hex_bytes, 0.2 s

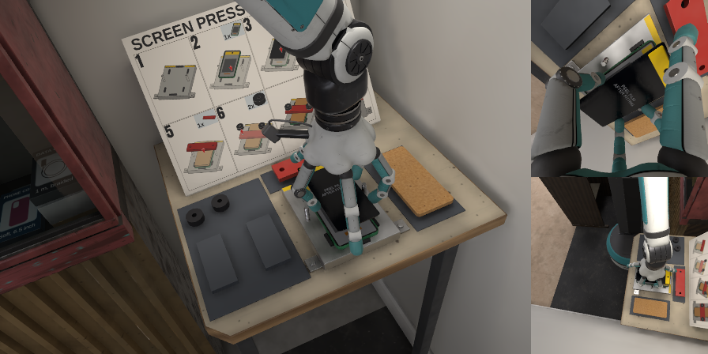R 38 504 438, 0 100 0, 93 0 36, 77, tips 0 -46 146, 104 -34 137, 27 37 147, -27 38 147, -104 -33 137. Camera 575, -12 71 69, 99 17 0

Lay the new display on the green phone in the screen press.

80580589E7EC80B81C9BD800800800800800800800800800800800800800800800
